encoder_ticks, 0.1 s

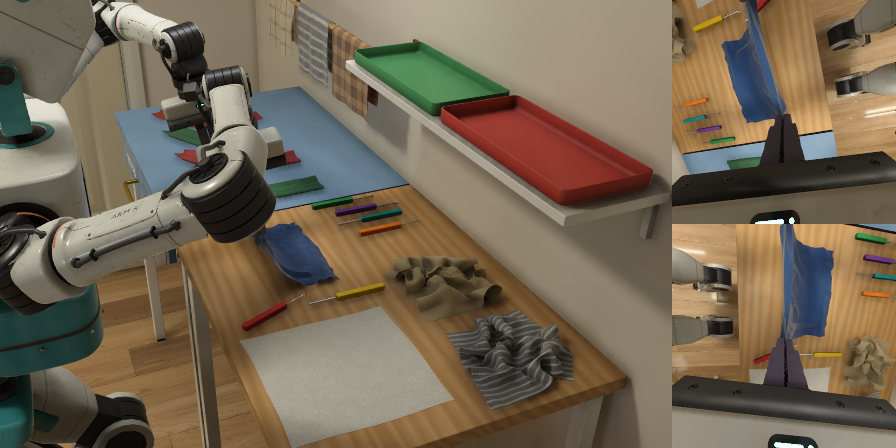R joints 121 34 -95 113 -70 84 -7, 403 -83 921, 16 11 -98, 98 -9 15, 2. L joints 123 41 -97 117 -69 83 -21, 397 116 921, 16 -12 -98, -98 10 -17, 2. Torso joints 197. Base. Camera 96 -1138 1554, 34 80 -50, 92 -39 0
3422,2437,965,3331,1254,3001,1970,2,3447,2515,940,3375,1267,2995,1806,2,197,0,0,2048

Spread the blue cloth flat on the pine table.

3453,2427,992,3296,1251,3027,1937,0,3479,2521,964,3344,1263,3022,1803,4,197,0,0,2048
